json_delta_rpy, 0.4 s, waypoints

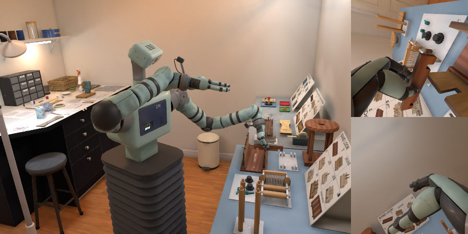R 421 14 583, 31 92 -22, 94 -34 -7, 81, tips 13 -10 103, 18 89 104, 3 90 105. L 451 471 148, 47 18 -86, -35 94 0, 4, tips 13 -30 104, 21 -46 105, 4 -47 105. Base. Camera 948 -880 818, -61 73 -33, 78 62 -6

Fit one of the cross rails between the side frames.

{"right": {"position": {"x": 0.1, "y": 0.2, "z": 0.0}}, "left": {"position": {"x": -97.8, "y": 106.3, "z": -1.4}, "rotation": {"roll": -0.1, "pitch": 0.2, "yaw": -0.1}, "grip": 0.00, "thumb": {"thumb_x": 2.1, "thumb_y": -17.5, "thumb_z": -7.5}, "index": {"index_x": -2.3, "index_y": 8.7, "index_z": -3.6}, "middle": {"middle_x": 0.3, "middle_y": 8.2, "middle_z": -4.5}}}
